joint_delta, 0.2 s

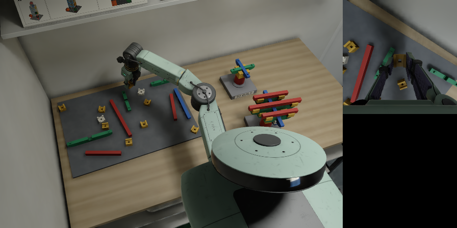R joints 16 101 -91 55 -83 82 10, 920 171 99, 20 11 -97, 51 -86 0, 29. Torso joints 612. Base. Camera -95 323 1250, 54 -20 -81, -33 -94 1

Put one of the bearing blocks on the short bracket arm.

R566517505567500509603471 B500500500
